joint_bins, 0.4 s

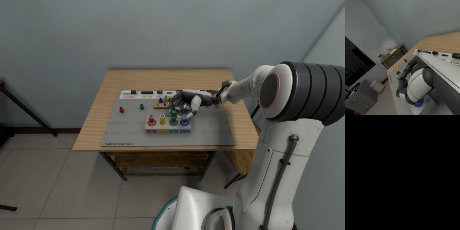R joints -4 27 110 32 109 -96, 414 281 922, -82 48 -33, 50 86 0, 0, tips 25 51 155, 26 81 156, 9 64 89, -14 61 80, -31 59 72. Torso joints 374. Camera 15 176 1435, 61 16 -78, 26 -97 0

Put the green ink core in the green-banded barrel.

127 129 126 126 129 128 8 128 124 129 126 133 129 128 128 128 128 128 128 128 128 128 128
